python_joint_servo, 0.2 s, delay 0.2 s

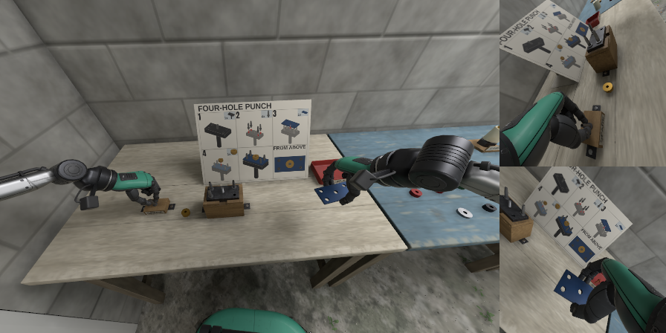R joints 50 76 -46 136 58 -65 39, 430 -198 156, 1 0 -100, 94 34 1, 45, tips 16 16 125, 24 76 125, 6 76 126, -10 43 56, -22 42 51. L joints 70 90 -85 107 111 -38 -45, 432 360 49, 0 0 -100, -69 72 0, 0, tips 15 -34 124, 16 -55 126, 7 -43 73, -10 -40 65, -21 -39 59. Torso joints 241. Base. Head 5 37. Camera 142 7 516, 71 6 -70, 8 -100 -1
right.servo_j([0.866, 1.326, -0.807, 2.366, 1.010, -1.132, 0.680])
right.gripper.move(0.045)
right.move_thumb(0.016, 0.016, 0.125)
right.move_index(0.024, 0.076, 0.125)
right.move_middle(0.006, 0.076, 0.126)
right.move_ring(-0.010, 0.043, 0.056)
right.move_little(-0.022, 0.042, 0.051)
left.servo_j([1.218, 1.575, -1.487, 1.869, 1.932, -0.662, -0.791])
left.gripper.move(0.000)
left.move_thumb(0.015, -0.034, 0.124)
left.move_index(0.016, -0.055, 0.126)
left.move_middle(0.007, -0.043, 0.073)
left.move_ring(-0.010, -0.040, 0.065)
left.move_little(-0.021, -0.039, 0.059)
torso.move(0.241)
base.move(0.000, 0.000, 0.000)
head.move(0.079, 0.649)

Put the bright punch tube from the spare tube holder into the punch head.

right.servo_j([0.867, 1.327, -0.806, 2.367, 1.011, -1.133, 0.681])
right.gripper.move(0.030)
right.move_thumb(0.017, 0.038, 0.121)
right.move_index(0.023, 0.065, 0.124)
right.move_middle(0.006, 0.066, 0.123)
right.move_little(-0.021, 0.042, 0.051)
left.servo_j([1.228, 1.587, -1.472, 1.881, 1.928, -0.684, -0.775])
left.move_thumb(0.016, -0.044, 0.120)
left.move_index(0.018, -0.043, 0.121)
left.move_middle(0.007, -0.043, 0.068)
left.move_ring(-0.010, -0.040, 0.060)
left.move_little(-0.020, -0.039, 0.055)
